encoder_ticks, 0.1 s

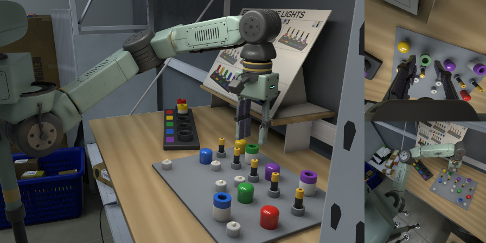R joints -32 116 82 84 65 100 94, 739 -131 84, 0 0 -100, 50 -87 0, 43. Torso joints 570. Base. Camera 426 -828 376, 19 92 -33, 98 -20 -1
1679,3369,2976,3004,2782,3188,3119,43,570,0,0,2048

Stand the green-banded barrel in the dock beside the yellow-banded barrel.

1678,3364,2980,3009,2787,3182,3119,43,570,0,0,2048
